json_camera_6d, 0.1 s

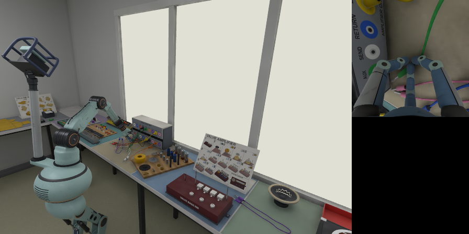R -434 238 1939, 49 77 40, -83 56 -7, 7, tips 0 -12 147, 10 6 146, -9 5 146. Base. Camera 857, 2 -95 -31
{"arm": {"position": [-0.434, 0.238, 1.939], "rotation": [0.277, 0.299, -0.913, -0.826, 0.560, -0.067], "gripper": 0.007, "thumb": [0.000, -0.012, 0.147], "index": [0.010, 0.006, 0.146], "middle": [-0.009, 0.005, 0.146]}, "base": [0.000, 0.000, 0.000]}

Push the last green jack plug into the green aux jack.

{"arm": {"position": [-0.448, 0.237, 1.936], "rotation": [0.376, 0.291, -0.880, -0.796, 0.587, -0.147], "gripper": 0.010, "thumb": [0.000, -0.012, 0.146], "index": [0.011, 0.006, 0.147], "middle": [-0.011, 0.009, 0.148]}, "base": [0.000, 0.000, 0.000]}
